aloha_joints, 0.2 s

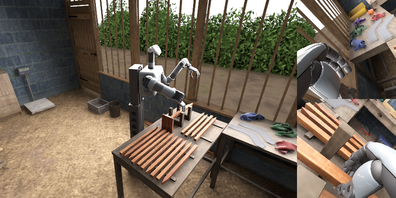R joints 73 34 -104 130 35 -101 144, 384 -1 916, 1 -1 -100, 91 -41 1, 19, tips 17 28 124, 25 64 125, 6 64 124, -14 63 121. L joints 8 38 28 136 53 -99 6, 479 377 1169, 19 -4 -98, -96 18 -19, 32, tips 17 -23 123, 26 -71 125, 6 -71 124, -15 -72 121. Torso joints 726. Base. Camera 460 -1590 1815, -24 87 -44, 96 27 0
[0.140, 0.657, 0.486, 2.368, 0.920, -1.736, 0.112, 0.33, 0.017, -0.023, 0.123, 0.026, -0.071, 0.125, 0.006, -0.071, 0.124, -0.015, -0.072, 0.121, 1.273, 0.590, -1.819, 2.270, 0.612, -1.771, 2.508, 0.20, 0.017, 0.028, 0.124, 0.025, 0.064, 0.125, 0.006, 0.064, 0.124, -0.014, 0.063, 0.121, 0.726, 0.000, 0.000, 0.000]

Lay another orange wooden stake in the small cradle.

[0.140, 0.657, 0.486, 2.369, 0.920, -1.736, 0.112, 0.34, 0.017, -0.022, 0.123, 0.025, -0.071, 0.125, 0.006, -0.071, 0.124, -0.015, -0.072, 0.121, 1.267, 0.591, -1.826, 2.266, 0.600, -1.764, 2.509, 0.04, 0.020, 0.059, 0.112, 0.024, 0.047, 0.119, 0.006, 0.055, 0.121, -0.014, 0.058, 0.119, 0.727, 0.000, 0.000, 0.000]
